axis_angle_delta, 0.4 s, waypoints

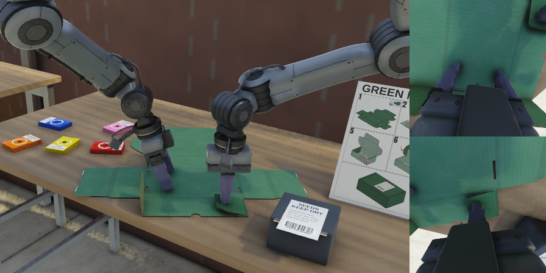R 224 0 27, 0 0 -100, -15 -99 0, 0. L 352 116 19, -5 -34 -94, -99 16 0, 80. Base. Camera -575 251 525, 90 -22 -39, -22 -98 5

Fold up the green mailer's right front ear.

right position: 2.1 -0.6 0.0; rotation: 0.02 -0.05 1.00 4.6; gripper: 4.0
left position: -0.4 0.1 -1.3; rotation: 0.63 -0.76 0.15 0.5; gripper: 8.0
base: 0.0 0.0 0.0
